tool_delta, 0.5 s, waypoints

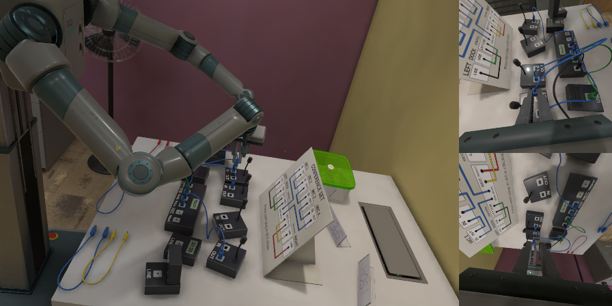R 133 660 1129, 6 82 57, -99 -1 12, 24. L 157 827 1346, -1 82 -57, -100 -1 2, 11. Base. Camera 949, 8 51 86, 99 -15 0

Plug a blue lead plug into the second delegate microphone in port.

R500500501501500500500 L479502530501500499490 B500500500
